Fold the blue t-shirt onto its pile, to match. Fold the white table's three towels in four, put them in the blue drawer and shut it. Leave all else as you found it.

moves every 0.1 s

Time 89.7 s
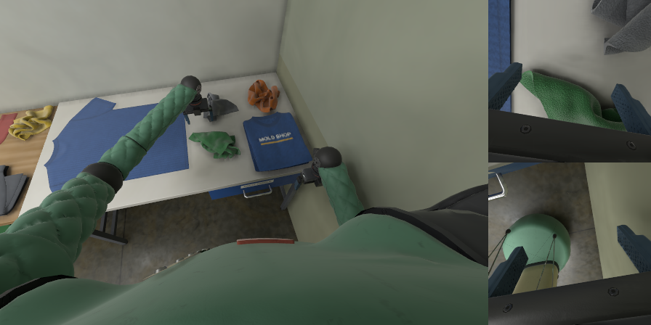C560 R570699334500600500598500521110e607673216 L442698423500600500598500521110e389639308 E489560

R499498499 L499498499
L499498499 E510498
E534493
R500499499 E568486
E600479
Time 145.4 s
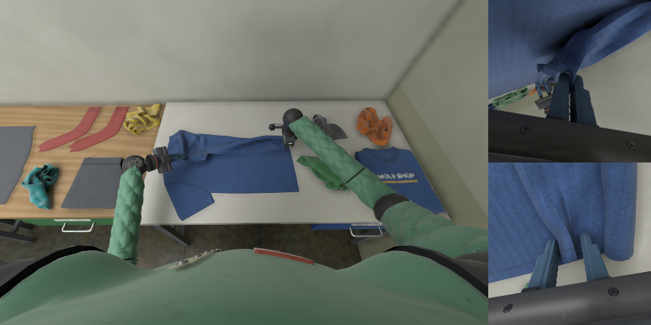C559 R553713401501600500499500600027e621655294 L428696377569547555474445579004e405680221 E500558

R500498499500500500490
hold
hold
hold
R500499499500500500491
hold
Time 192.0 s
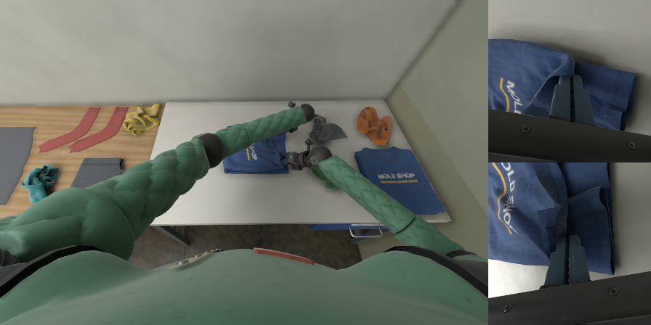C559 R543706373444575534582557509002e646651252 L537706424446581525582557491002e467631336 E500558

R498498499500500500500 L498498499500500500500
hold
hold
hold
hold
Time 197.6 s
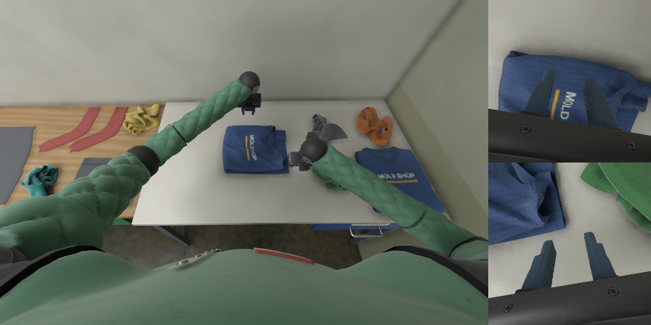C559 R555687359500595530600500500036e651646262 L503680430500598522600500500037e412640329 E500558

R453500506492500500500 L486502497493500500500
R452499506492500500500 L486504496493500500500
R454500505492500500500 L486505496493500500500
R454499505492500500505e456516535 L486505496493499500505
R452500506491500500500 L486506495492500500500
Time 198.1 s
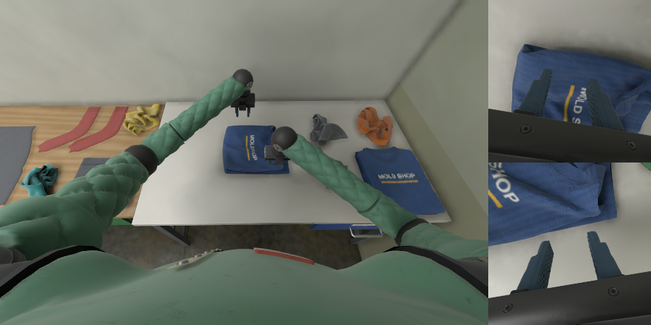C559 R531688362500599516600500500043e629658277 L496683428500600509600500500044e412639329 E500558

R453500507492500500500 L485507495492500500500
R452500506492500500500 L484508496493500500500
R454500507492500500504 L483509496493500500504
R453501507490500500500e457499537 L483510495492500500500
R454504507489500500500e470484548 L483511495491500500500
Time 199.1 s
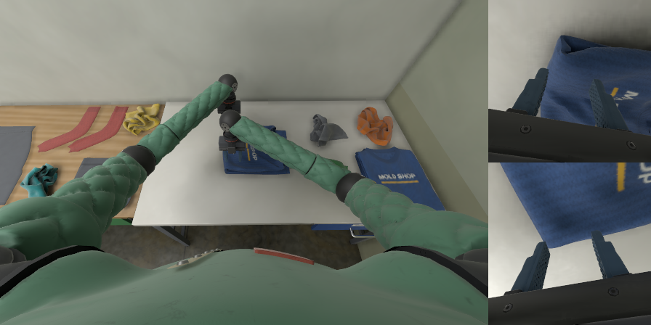C559 R485697369501598480600500501052e591654312 L480697423500598478600500500052e411639328 E500558

R477511503494500500500 L490509495495500501500
R488506501497500500500 L495504497
hold
hold
hold
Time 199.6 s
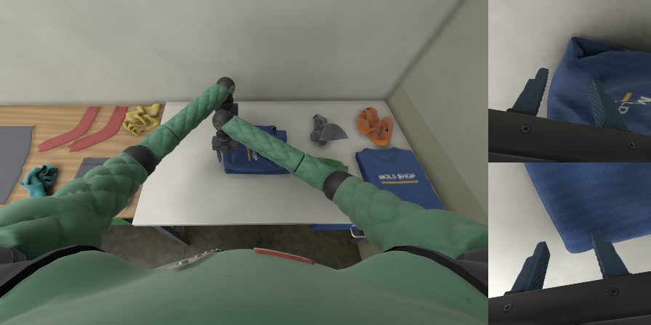C559 R479701371501596474600500501052e584655314 L478700422500597474600500500052e411639328 E500558

hold
hold
R501499500 L501498500
R502499500 L502498500
R503499499
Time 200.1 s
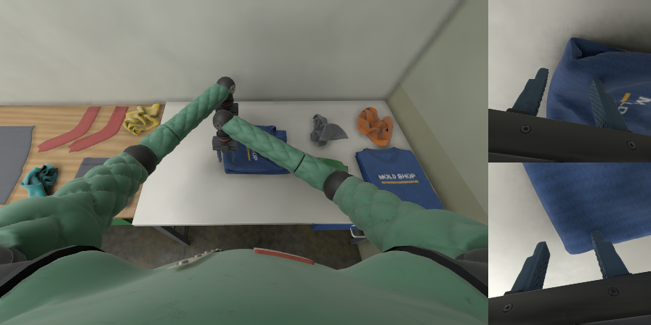C559 R479701371501597474600500501052e584655314 L478700423500597474600500500052e412639328 E500558

hold
hold
hold
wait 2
R500501499500500499500 L501502498500500499500
R500505499 L501506497500500498500
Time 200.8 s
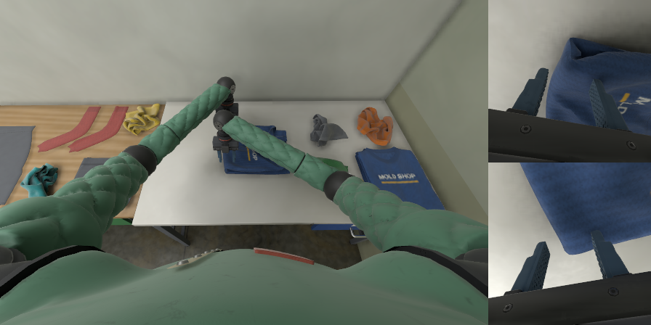C559 R480701371501597474600499501052e584655314 L478701422500597474600500500052e412639328 E500558

R499509499500500497500 L501510496500500497500
R500512498500500496500 L501512496500500496500
R499513498501501496500 L501514496500500496500
R499514498501501497500 L502515496500500496500
R499511499500500497500 L502512496500499497500e506500501
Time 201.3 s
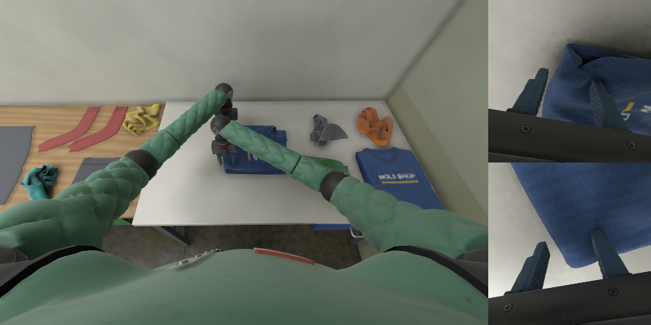C559 R479708371506596474600493500052e581655314 L479708421506596474600493500052e412642325 E500558

R501507499500500498500 L501507497501499498500
R501503499 L500502498501500499500
L501500498
hold
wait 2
R501500499 L500500499
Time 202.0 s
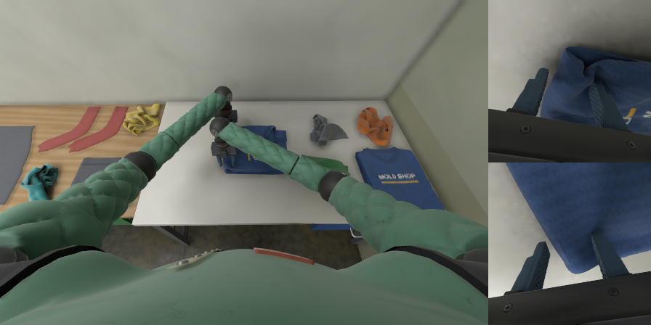C559 R479710371508596474600492500052e580655314 L479710420509596474600491501052e411643325 E500558

R501501498 L501501498
R501502498 L501501498
R501502498 L501501498
R501501498 L501501498
R501501498 L501501498
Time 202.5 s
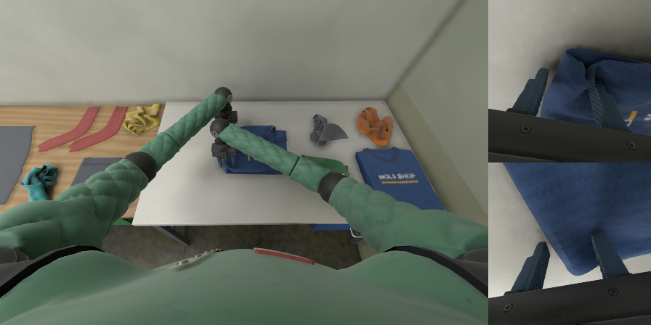C559 R479712370508596474600492500052e580656314 L479712420509596474600491501052e411643324 E500558

R501501498 L500501498
R501502498
L501500498
R501501498 L501500498
L501501498
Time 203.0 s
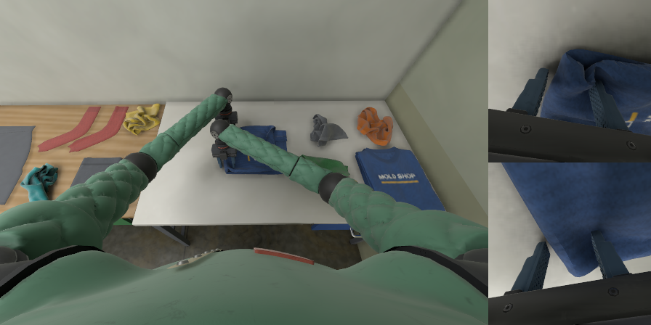C559 R479713370508596474600492500052e580656314 L479712420509596475600491501052e412643324 E500558

R501501499500500500494 L501501499500500500495
R502500499 L502501499
R503500499500500500493 L503500498500500500488
R503500499 L504500498
R503500499500500500490 L503501498500500501490
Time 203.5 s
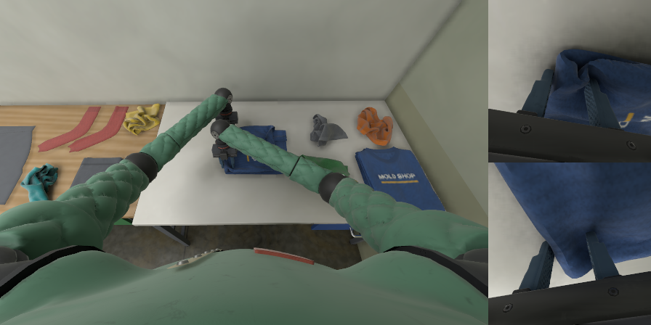C559 R480713370509596474600491500040e580656314 L480712420509596475600490501040e412644324 E500558

R504501499500500500490 L504501498500500501490
R504501498500500501493 L504501498500500501494
R504501498 L504501499
R504501499500500500493 L504501499500500500492
R504501499500500500500 L504501498
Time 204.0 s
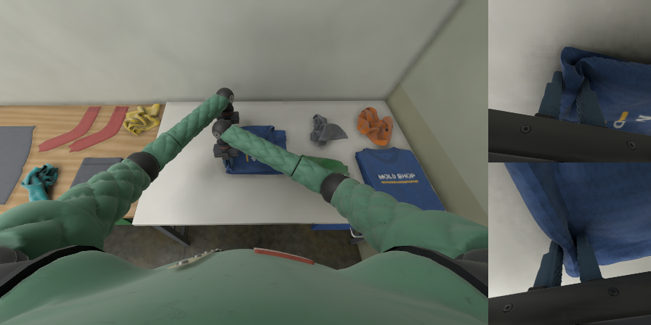C559 R481713370509596474600491500018e581656314 L481712420509596474600491501018e413644325 E500558

R504501498500500500493 L504501498500500500493
R504501498 L504501499
R504501499500500500494 L504501499500500501495
R504501499500500501494 L504501499
R504501498 L504501498
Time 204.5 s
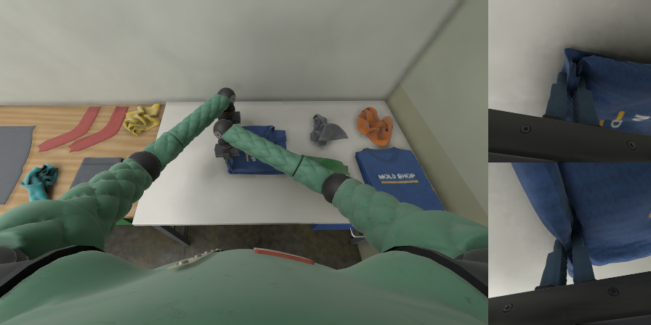C559 R483713371508596475600491500009e583656313 L483712420509596474600491501008e415643326 E500558

R504501498 L504500498
R504501498 L504501498
L503501499
R503501499
R502501499
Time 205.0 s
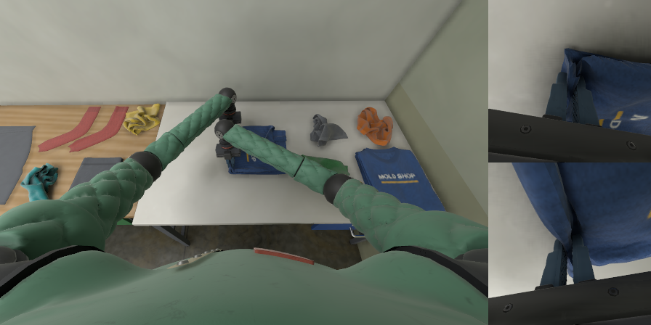C559 R484713370508596475600492500009e584656313 L484712420509596474600491501008e415643326 E500558

hold
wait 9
R502500498 L502499499
R504493498499500499500 L504493499500500499500
R506484499 L507484499
R509472499500500498500e511483518 L510472499501500498500
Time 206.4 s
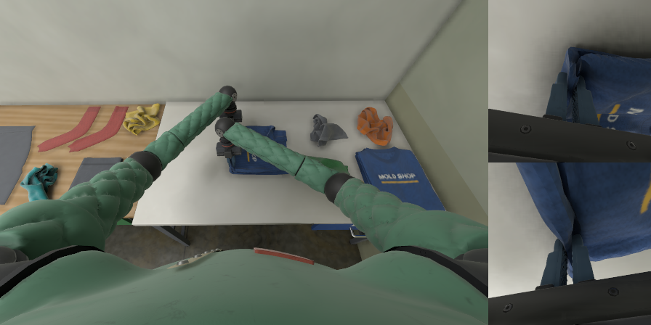C559 R485708370509596474600491500008e585655313 L486708420510596474600490501008e415643325 E500558

R513464499500500498500e521470529 L513463500501500498500
R515459499500500497500e524462535 L514459499500500498500
R516460498e523460533 L516461499500500497500
R517460499499499497500e523457533 L516462499500500497500
R518462499499499497500e521456531 L517463499500499497500
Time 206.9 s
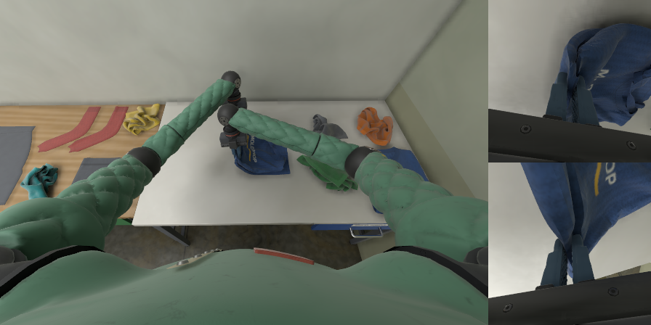C559 R493689370514596474599485501008e598637328 L493689420514596475599486501008e415641328 E500558

R520462499499498497500e522452531 L520462498500499497500
R522462498500498497500e522449529 L522462498500498497500
R523463498500498496500e521448526 L523463498500498496500
R524465498499498497500e519448523 L523465498500498496500
R524466498499498497500e519447521 L523467497500498497500e508483515
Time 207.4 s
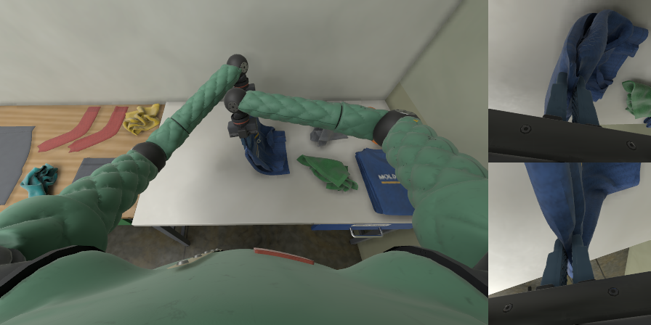C559 R505671369521595475598480504008e611611341 L505670419521595475598480504008e419638331 E500558

R525466498500497496500e518447518 L522467497500498497500e506480518
R525467497500497496500e516453513 L519466497500497496500e504481516
R526467497499497496500e516455509 L517467496500497496500e501481516
R525467497500496496500e514456508 L514467497501495496500e500484513
R526467498500494495500e513453507 L511467497501493495500
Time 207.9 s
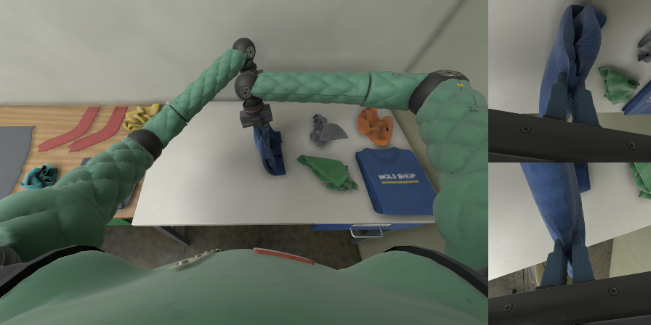C559 R519654368528593478596473511008e622584347 L514654418528593478596474511008e417630337 E500558

R526468497501491495500e510453506 L508468495501491494500
R526468497501488494500e509452505 L507469493501489494500
R526468496501487494500e506452504 L506469492502488494500
R527468497501487494500e506448502 L506468491502487494500
R528470497502487494500e507450499 L505470490502487493500
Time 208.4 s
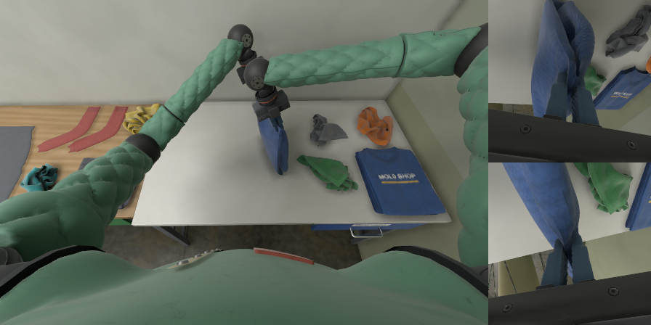C559 R533638368541590487588464530008e629557348 L518638415541590488589464529008e415632335 E500558

R527472497502488493500e505452498 L505472489501487493500e502505497
R527474498502488493500e506462495 L505475488501488494500e502508493
R526477499501488494500e508476493 L505478489502488494500
R525481500502487494500e513483491 L506482489503488494500
R525483501503487495500 L507482489504487495500
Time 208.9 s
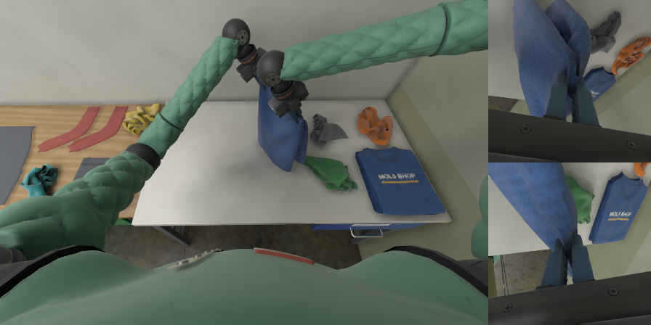C559 R548627368552586502575454547008e635539344 L521627410552586502575453546008e414638330 E500558

R524484501504487495500 L507484489504487495500
R523485501504488495500 L506486488504488495500
R523485502504487495500 L506486488504487495500
R523486503504487495500 L507486487504487496500
R522487502505487496500e515489485 L507487486505487496500
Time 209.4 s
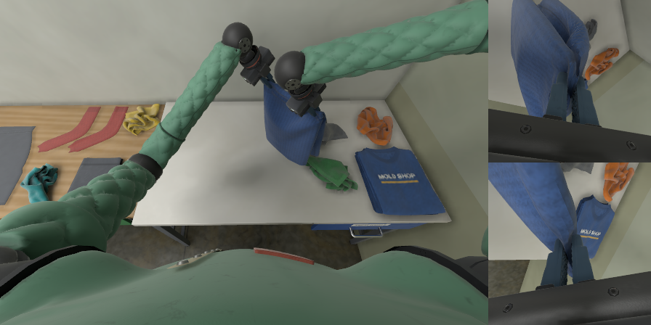C559 R561620370555581520559445559007e645532336 L525620405555581521559444558008e415644325 E500558

R523488502505487496500 L508488485505487496500
R522488503504487495500 L508489485504488496500
R521489503504488495500 L508490486504488496500
R521491503504488496500 L508491486505487495500
R521492502505487496500e522504477 L508491485505487495500
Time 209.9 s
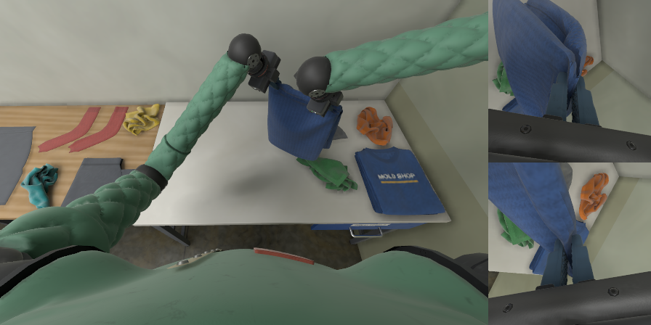C559 R573615372554575539541436565007e655528326 L530615398554574540540435565008e419651319 E500558

R521493502505487496500e524506475 L509493484505487496500
R521494502505488496500 L509494484505487497500
R520494503505488497500 L510496484505488498500
R520495503506487498500 L511495484506488498500
R519495503506487498500e527514464 L512495483506487498500e525513486
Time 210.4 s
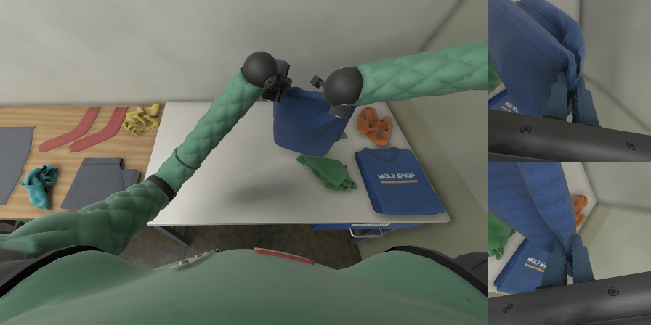C559 R584613375546567558522428566007e669530310 L536613390546567558522428565008e426657312 E500558

R519496503506487498500e529523461 L512496482506487498500e528514485
R518496503506487498500e527527459 L514496482506487498500
R518495503507487498500e526526456 L514496482506487499500
R518495503507488498500e522520457 L515496481506488499500
R517496503506488499500 L515497481506488499500
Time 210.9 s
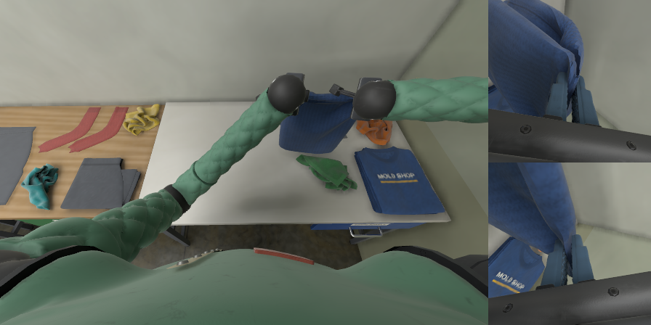C559 R594612377533559574506421561007e683541288 L544612381532559574506421561008e438663306 E500558

R513497503505490499500 L511497485505490499500
R509497502504492499500 L508497488504492499500
R504498501 L503498494
hold
hold
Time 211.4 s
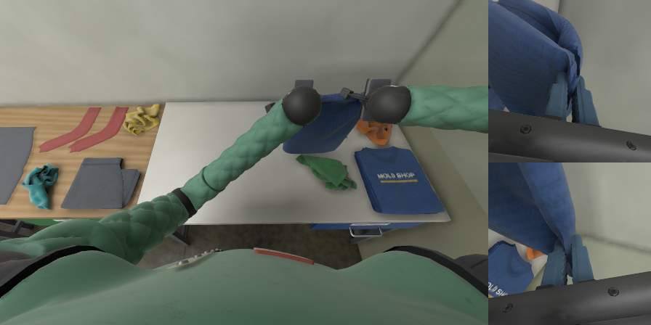C559 R597611379526556579500418558007e687544277 L547611378526556579500418558008e444665304 E500558

hold
hold
L500498497
R499497497 L499498496
R498497497 L498498496
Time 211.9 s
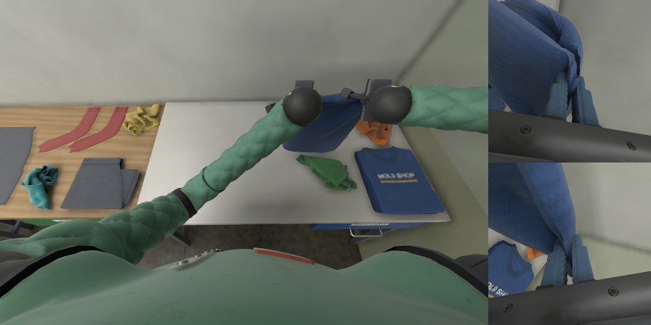C559 R597611378526556579500418558007e687544276 L547611378526556579500418558008e444665303 E500558

L498498497
hold
hold
hold
hold
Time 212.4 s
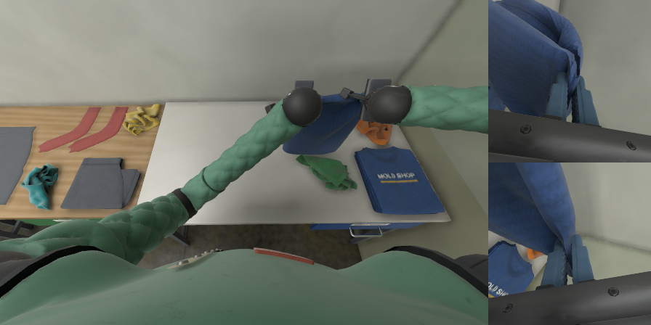C559 R597611378526556579500418558007e688544276 L547611377526556579500418558008e444665303 E500558

hold
hold
hold
hold
hold
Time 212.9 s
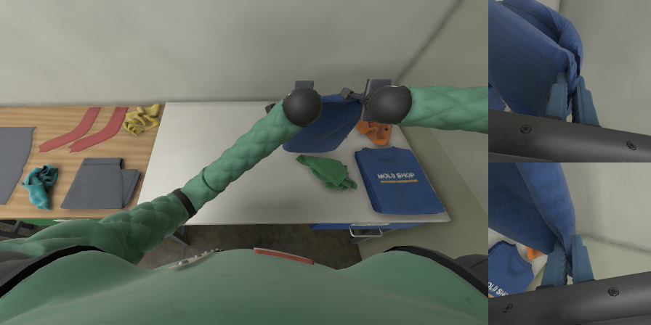C559 R597611378526556579500418558007e687544277 L547611377526556579500418558008e444665303 E500558

hold
hold
hold
hold
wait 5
Re501505499
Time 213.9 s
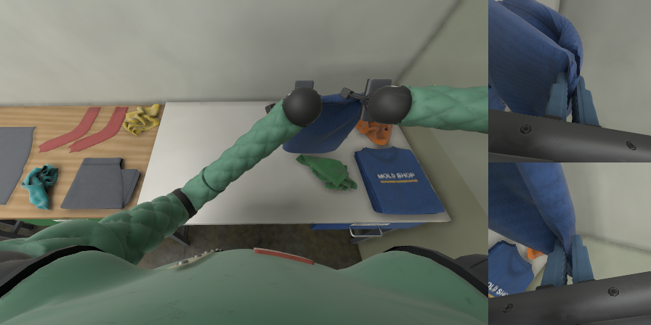C559 R597611378526556579500418558007e687544276 L547611377526556579500418558008e444665303 E500558

Re502511497
Re502514495 Le502499502
Re501513495
Re501514495
Re501515495
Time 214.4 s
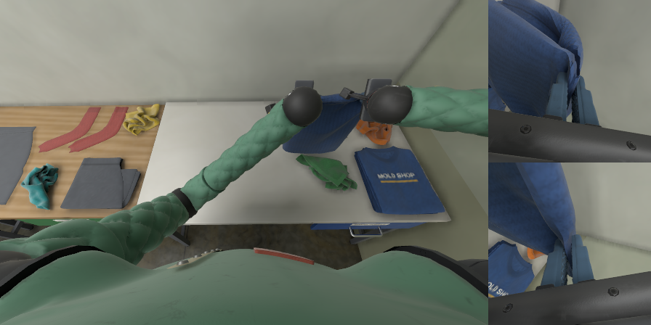C559 R597611378526556579500418558007e688548275 L547611377526556579500418558008e444665303 E500558

Re502519494
Re502524492
Re502524492
Re502524492
Re502525492
Re503541488
Re502540488
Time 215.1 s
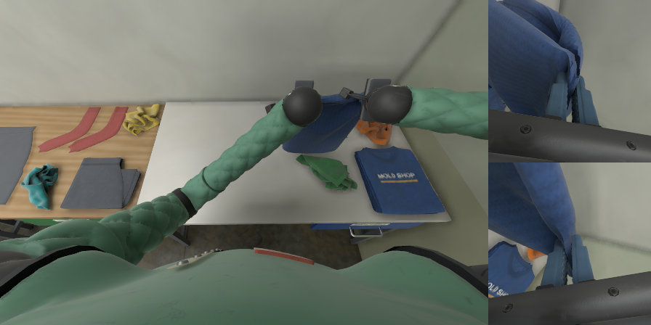C559 R597611378526556579500419558007e688553274 L547611377526556579500418558008e444665303 E500558

Re502532489
hold
Re501521493
Re500514496
Re500512497
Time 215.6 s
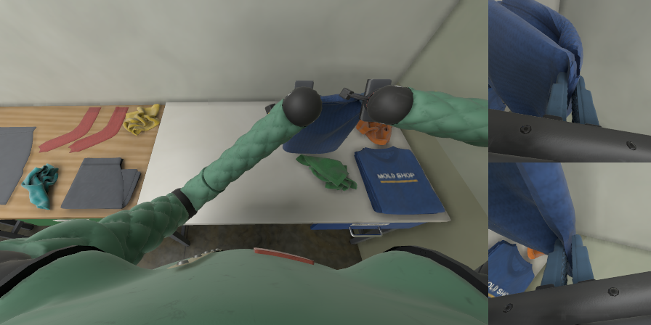C559 R597611378526556579500419558007e689564271 L547612377526556579500418558008e444665303 E500558

Re500511497
Re500514496
Re500513496
Re499513497
Re500511497
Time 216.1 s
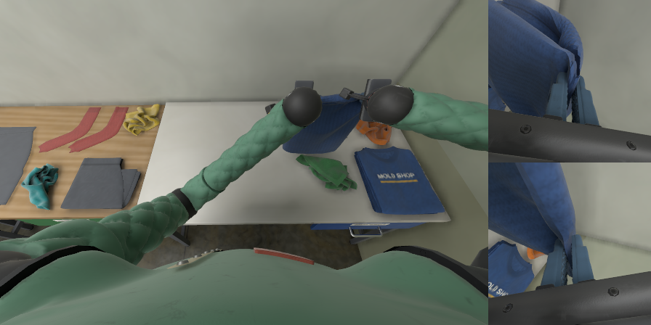C559 R597611378526556579500419558007e688570269 L547612377526556579500418558008e444665303 E500558

Re499513497
Re499512497
Re499511497
Re498514497
Re498517496
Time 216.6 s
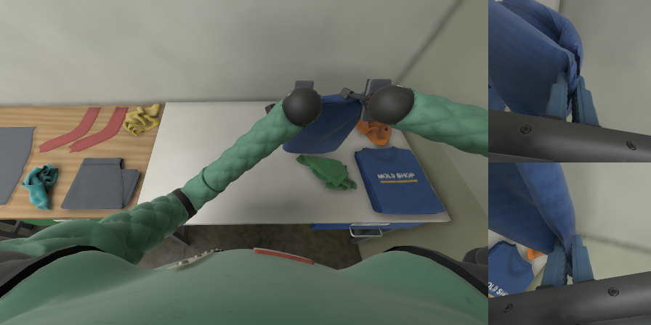C559 R597611378526556579500419558007e688576267 L547612377526556579500418558008e444665303 E500558

Re498516496
Re498515496
Re497517496
Re496519496
Re496520495
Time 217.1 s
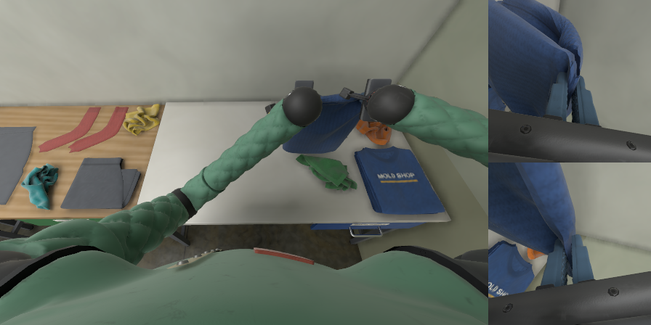C559 R597611379526556579500419558007e686585265 L547611377526556579500418558008e444665303 E500558

Re496519495
Re495521495
Re494523495
Re493524495
Re492525495
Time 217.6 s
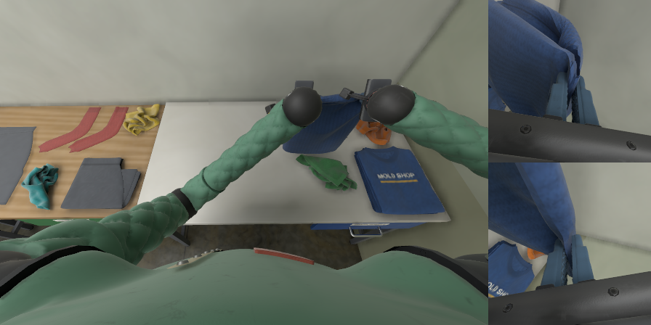C559 R597611379526556579500419558007e683596262 L547612378526556579500418558008e444665303 E500558

Re492526494
Re490527494
Re489529494
Re487530494
Re485533494
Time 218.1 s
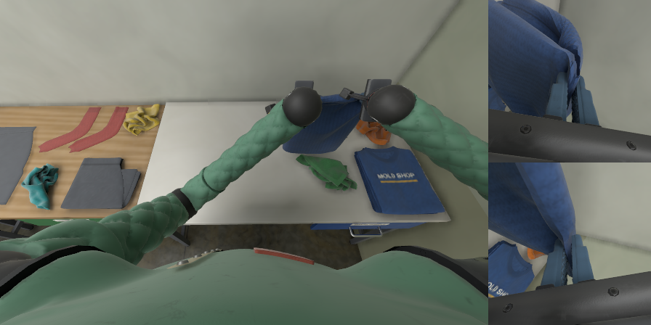C559 R597611379526556579500419558007e678610259 L547612378526556579500418558008e444665303 E500558

Re483534494
Re481535494
R499498499501500499500e479535494
Re478535495
Re476535496
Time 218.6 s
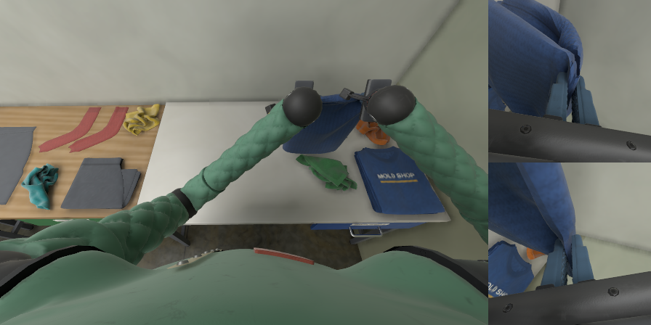C559 R597611379526556579499418558007e668627256 L547612378526556579500418558008e444665303 E500558

Re474535497
Re472535497
Re471533497
Re474527498
hold
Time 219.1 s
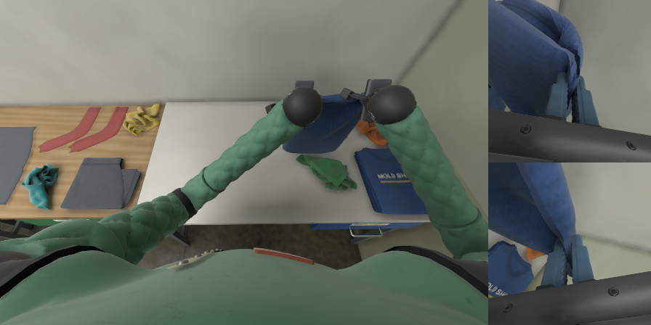C559 R598611379526556579499418558007e654644254 L547611378526556579500418558008e445665303 E500558

hold
hold
hold
hold
hold
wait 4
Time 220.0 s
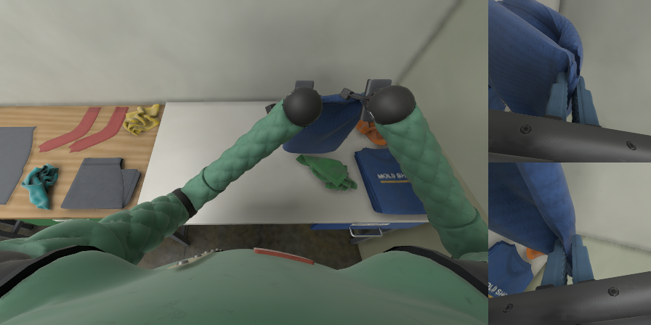C559 R598611379526555579499418558007e654645254 L547612378526556579500418558008e445665303 E500558

Re496504501
Re485514500
R498498498500500500500e475523500
Re469526500
R499498499e467527501
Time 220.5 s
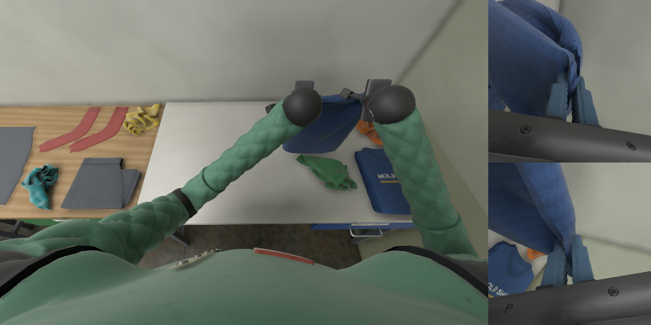C559 R597611379526556579500418558007e645653254 L547612378526556579500418558008e444665303 E500558

Re466525501
Re466524502
Re465523502
Re464522503
Re462521504
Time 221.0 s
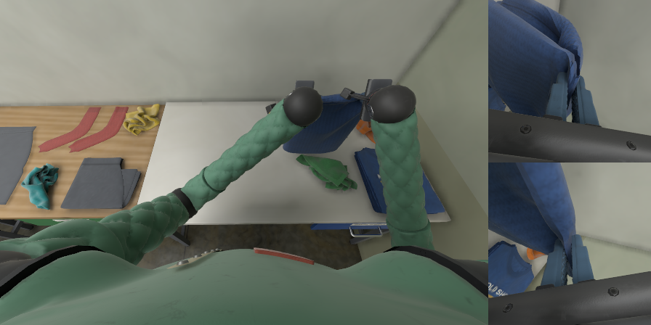C559 R598611379526556579500418558007e626666254 L547611378526556579500418558008e445665303 E500558

Re462519505
Re462517505
Re461516506
Re461514506
Re460513507
